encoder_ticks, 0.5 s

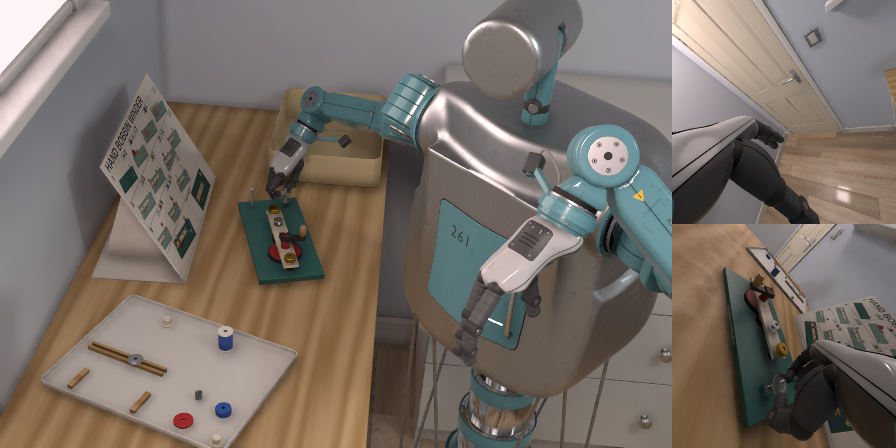R joints -44 33 74 54 99 -78 -108, -10 -686 40, 7 -13 -99, 98 20 4, 9, tips 17 30 104, 18 63 106, 6 44 68. L joints 107 56 -51 116 84 -111 54, 425 269 503, 0 0 -100, -100 0 0, 96, tips 15 12 123, 21 -106 124, 4 -106 125. Torso joints 343. Base. Camera 1133 767 1188, -56 -62 -55, -76 65 5
1545,2420,2894,2665,3176,1160,823,9,17,30,104,18,63,106,6,44,68,3260,2680,1462,3364,2999,787,2663,96,15,12,123,21,-106,124,4,-106,125,343,0,0,2048

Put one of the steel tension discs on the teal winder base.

1560,2420,2882,2645,3171,1164,807,3,17,33,105,18,57,106,6,45,66,3261,2679,1462,3363,2999,786,2663,96,15,12,123,21,-106,124,4,-106,125,343,0,0,2048
